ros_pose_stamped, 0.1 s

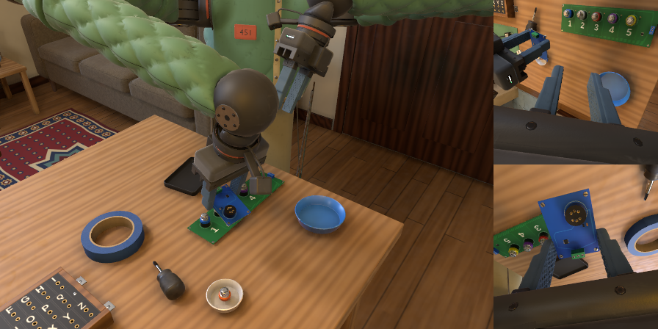R 792 -64 122, -23 -21 -95, 67 -74 0, 49. L 656 43 226, 38 -38 -84, -59 60 -54, 30. Camera 1310 -2 556, -81 -3 -58, -3 100 -1
right_pose: {position: {x: 0.7921, y: -0.0639, z: 0.1223}, orientation: {x: 0.921, y: 0.355, z: -0.148, w: 0.058}}
right_gripper: {position: 0.0488}
left_pose: {position: {x: 0.6559, y: 0.0426, z: 0.2259}, orientation: {x: -0.365, y: 0.888, z: -0.259, w: 0.108}}
left_gripper: {position: 0.0300}

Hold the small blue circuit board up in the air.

right_pose: {position: {x: 0.7843, y: -0.0686, z: 0.1276}, orientation: {x: 0.943, y: 0.281, z: -0.173, w: 0.053}}
right_gripper: {position: 0.0389}
left_pose: {position: {x: 0.6621, y: 0.0207, z: 0.2189}, orientation: {x: -0.400, y: 0.862, z: -0.285, w: 0.129}}
